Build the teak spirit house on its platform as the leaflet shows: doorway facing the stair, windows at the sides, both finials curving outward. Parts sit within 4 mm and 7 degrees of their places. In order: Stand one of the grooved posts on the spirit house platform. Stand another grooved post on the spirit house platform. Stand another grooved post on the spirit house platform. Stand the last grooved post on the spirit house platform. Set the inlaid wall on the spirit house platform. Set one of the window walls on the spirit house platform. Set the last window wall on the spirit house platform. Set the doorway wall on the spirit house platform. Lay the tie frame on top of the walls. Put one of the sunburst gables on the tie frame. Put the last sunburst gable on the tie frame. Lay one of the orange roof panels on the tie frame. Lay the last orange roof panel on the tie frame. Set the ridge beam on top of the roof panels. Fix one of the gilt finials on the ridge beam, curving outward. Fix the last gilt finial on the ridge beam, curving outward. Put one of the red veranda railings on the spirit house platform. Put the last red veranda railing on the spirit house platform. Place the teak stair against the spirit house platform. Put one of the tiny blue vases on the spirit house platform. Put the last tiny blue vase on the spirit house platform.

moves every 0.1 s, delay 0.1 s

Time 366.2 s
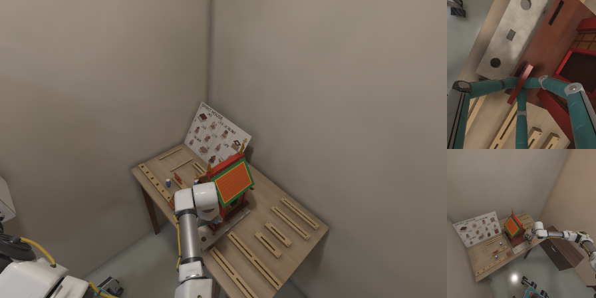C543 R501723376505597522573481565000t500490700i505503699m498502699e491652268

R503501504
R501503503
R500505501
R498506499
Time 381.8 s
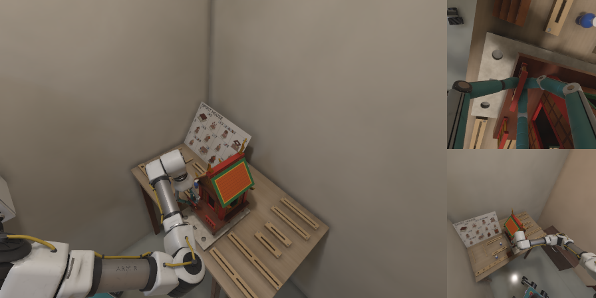C543 R480725400519598507585480549000t500491699i503501699m496505699e483663306

R503503503
R502504502t500505499i493497498m507493497
R501506500t500506498i493497497
R499505499t500505499i496498498m505494497
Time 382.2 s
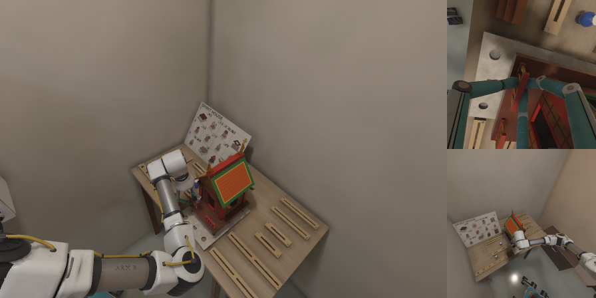C543 R481726401519598506585480549000t500491699i503500699m496505699e483663306

Rm505495498
hold
Rt500506498i494498498m506494497
Ri493498497
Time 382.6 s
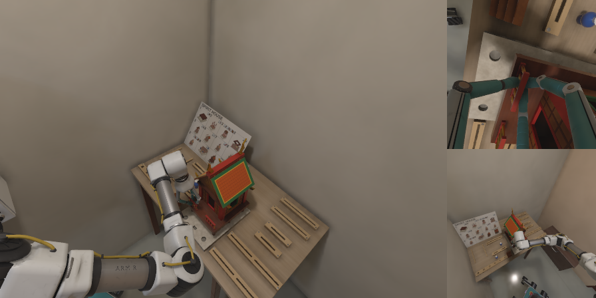C543 R481727401519598507585480549000t500491699i503500699m496505699e482663306

Rt500507498i492497497m508493496
hold
Rt500503499i496499499m504496498
Rt500499500i501500500m499500500
Ri501501500
Rt500498500i502501500m498501500
Rt500498500i502501500
R499499500t500498500i503501500m498501500
Rt500492500i511507500m492504500
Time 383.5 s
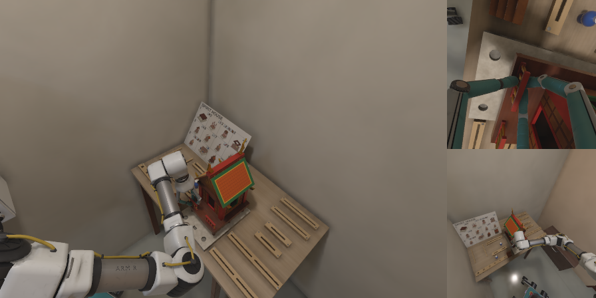C543 R481728400519598506585480549006t500487700i506502699m494507700e482663306

Rt500492500m491503500
Rt500495500i508506501
Rt500501500
R498495500t500502500
